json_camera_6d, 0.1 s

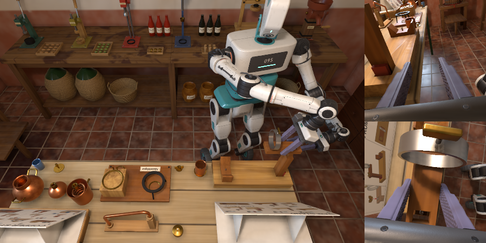R 450 114 1009, -33 62 72, 2 -75 66, 53. L 594 129 1224, -96 24 17, -6 -73 69, 52. Base. Camera 1113, -1 -67 -75
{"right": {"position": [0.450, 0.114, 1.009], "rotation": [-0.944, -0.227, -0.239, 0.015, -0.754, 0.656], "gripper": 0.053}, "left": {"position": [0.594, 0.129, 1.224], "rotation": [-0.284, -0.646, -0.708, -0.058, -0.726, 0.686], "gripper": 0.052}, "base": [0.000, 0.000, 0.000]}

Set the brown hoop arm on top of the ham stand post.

{"right": {"position": [0.451, 0.117, 1.012], "rotation": [-0.944, -0.226, -0.241, 0.013, -0.754, 0.657], "gripper": 0.044}, "left": {"position": [0.594, 0.129, 1.224], "rotation": [-0.284, -0.646, -0.708, -0.057, -0.726, 0.686], "gripper": 0.052}, "base": [0.000, 0.000, 0.000]}
